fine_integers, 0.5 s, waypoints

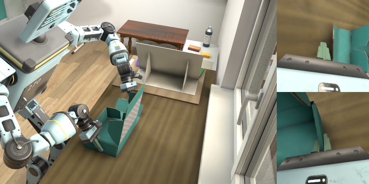R 511 -124 31, 54 0 -84, 0 -100 0, 8. L 513 283 24, 49 -37 -79, -19 -93 32, 0. Base. Camera 950 -975 1002, -26 79 -56, 93 35 7
51108,-12392,3061,30170,39,8749,822,51286,28293,2442,26688,-1370,7558,0,0,0,0

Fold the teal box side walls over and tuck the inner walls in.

51137,-12387,2937,30241,24,8701,0,51421,20501,7656,27190,-1278,7685,35,13,8,-3
